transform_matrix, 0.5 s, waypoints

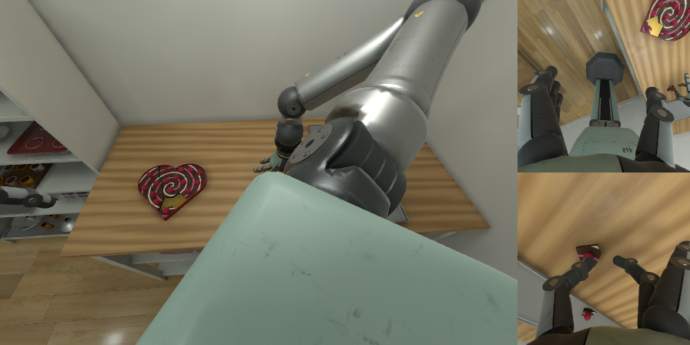R 212 -451 863, -2 1 -100, 100 -8 -2, 27, tips 0 -23 145, 23 101 131, 0 22 147, -23 102 129. L 408 48 1225, 0 0 -100, 0 -100 0, 126, tips 0 76 145, 23 -74 147, 0 -74 147, -23 -74 147. Base. Head -60 54. Camera 89 -65 1466, 29 -50 -81, -87 -50 0
right matrix: 0.083 0.996 -0.016 0.212 0.996 -0.083 0.012 -0.451 0.010 -0.017 -1.000 0.863; gripper: 0.027; thumb: 0.000 -0.023 0.145; index: 0.023 0.101 0.131; middle: 0.000 0.022 0.147; ring: -0.023 0.102 0.129
left matrix: 1.000 0.001 -0.004 0.408 0.001 -1.000 0.002 0.048 -0.004 -0.002 -1.000 1.225; gripper: 0.126; thumb: 0.000 0.076 0.145; index: 0.023 -0.074 0.147; middle: 0.000 -0.074 0.147; ring: -0.023 -0.074 0.147
base: 0.000 0.000 0.000
head: -1.050 0.949

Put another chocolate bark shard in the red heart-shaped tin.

right matrix: 0.411 0.911 -0.015 0.180 0.911 -0.411 0.003 -0.459 -0.003 -0.015 -1.000 0.853; gripper: 0.028; index: 0.023 0.103 0.129; middle: 0.000 0.022 0.146; ring: -0.023 0.102 0.130
left matrix: 1.000 0.001 -0.004 0.408 0.001 -1.000 0.001 0.048 -0.004 -0.001 -1.000 1.225
head: -1.047 0.949
